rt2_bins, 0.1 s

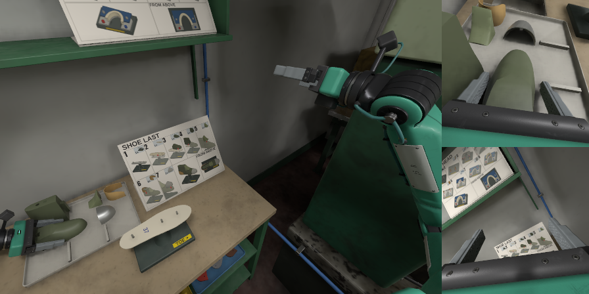R 538 -302 566, 91 40 -7, 34 -86 -39, 110. L 640 472 27, 30 -78 -55, -93 -36 0, 89. Base. Head -14 37. Camera 139 -21 706, 77 -20 -61, -25 -97 0

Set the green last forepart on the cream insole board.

0 128 128 128 128 128 128 0 128 128 127 128 128 128 49 128 128 128 128 128
